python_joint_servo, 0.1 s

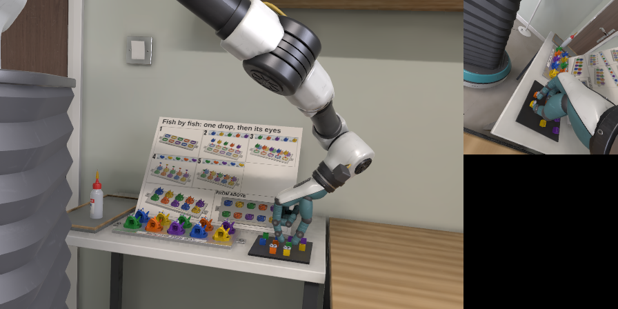R joints -6 60 49 110 -80 -115, 209 -582 46, 2 5 -100, 42 90 5, 4, tips 15 33 125, 16 61 126, 6 43 74, -10 40 66, -21 39 59. Torso joints 461. Base. Camera -623 -263 336, 97 -21 -13, -21 -98 6
arm.servo_j([-0.110, 1.050, 0.857, 1.918, -1.393, -2.013])
arm.gripper.move(0.004)
arm.move_thumb(0.015, 0.033, 0.125)
arm.move_index(0.016, 0.061, 0.126)
arm.move_middle(0.006, 0.043, 0.074)
arm.move_ring(-0.010, 0.040, 0.066)
arm.move_little(-0.021, 0.039, 0.059)
torso.move(0.461)
base.move(0.000, 0.000, 0.000)

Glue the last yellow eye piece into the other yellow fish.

arm.servo_j([-0.075, 1.033, 0.821, 1.888, -1.410, -2.028])
arm.move_thumb(0.015, 0.032, 0.125)
arm.move_little(-0.021, 0.039, 0.060)
